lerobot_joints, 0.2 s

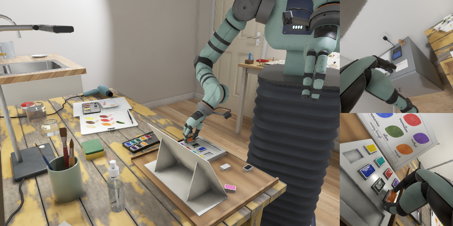R joints -4 39 -30 109 12 -86 91, 348 -340 786, -1 -21 -98, 90 -42 8, 16, tips 12 19 104, 13 57 105, 6 38 54. L joints 68 16 -41 81 65 -116 93, 566 -3 1090, 0 0 -100, -100 0 0, 81, tips 13 10 103, 18 -89 104, 3 -89 105. Torso joints 342. Base. Camera 1067 -34 1209, -81 -44 -37, -48 88 -1
{"right_j1.pos": -4.1, "right_j2.pos": 39.2, "right_j3.pos": -30.3, "right_j4.pos": 109.2, "right_j5.pos": 11.7, "right_j6.pos": -86.0, "right_j7.pos": 91.1, "right_grip.pos": 20, "right_thumb_x.pos": 12.4, "right_thumb_y.pos": 19.0, "right_thumb_z.pos": 104.3, "right_index_x.pos": 12.6, "right_index_y.pos": 57.3, "right_index_z.pos": 105.4, "right_middle_x.pos": 5.5, "right_middle_y.pos": 37.7, "right_middle_z.pos": 54.1, "left_j1.pos": 68.1, "left_j2.pos": 15.6, "left_j3.pos": -41.2, "left_j4.pos": 81.4, "left_j5.pos": 65.4, "left_j6.pos": -115.7, "left_j7.pos": 93.3, "left_grip.pos": 100, "left_thumb_x.pos": 12.7, "left_thumb_y.pos": 10.3, "left_thumb_z.pos": 103.3, "left_index_x.pos": 17.8, "left_index_y.pos": -89.0, "left_index_z.pos": 104.3, "left_middle_x.pos": 3.4, "left_middle_y.pos": -89.5, "left_middle_z.pos": 105.3, "t1.pos": 341.6, "forward.pos": 0.0, "left.pos": 0.0, "turn_left.pos": 0.0}

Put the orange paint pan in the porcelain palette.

{"right_j1.pos": -4.6, "right_j2.pos": 40.1, "right_j3.pos": -29.6, "right_j4.pos": 109.6, "right_j5.pos": 13.3, "right_j6.pos": -83.8, "right_j7.pos": 91.5, "right_grip.pos": 1, "right_thumb_x.pos": 13.6, "right_thumb_y.pos": 27.1, "right_thumb_z.pos": 103.1, "right_index_x.pos": 13.6, "right_index_y.pos": 49.4, "right_index_z.pos": 103.6, "right_middle_x.pos": 5.5, "right_middle_y.pos": 37.7, "right_middle_z.pos": 54.0, "left_j1.pos": 68.1, "left_j2.pos": 15.6, "left_j3.pos": -41.2, "left_j4.pos": 81.4, "left_j5.pos": 65.4, "left_j6.pos": -115.7, "left_j7.pos": 93.3, "left_grip.pos": 100, "left_thumb_x.pos": 12.7, "left_thumb_y.pos": 10.3, "left_thumb_z.pos": 103.3, "left_index_x.pos": 17.8, "left_index_y.pos": -89.0, "left_index_z.pos": 104.3, "left_middle_x.pos": 3.4, "left_middle_y.pos": -89.5, "left_middle_z.pos": 105.3, "t1.pos": 341.6, "forward.pos": 0.1, "left.pos": 0.0, "turn_left.pos": 0.0}
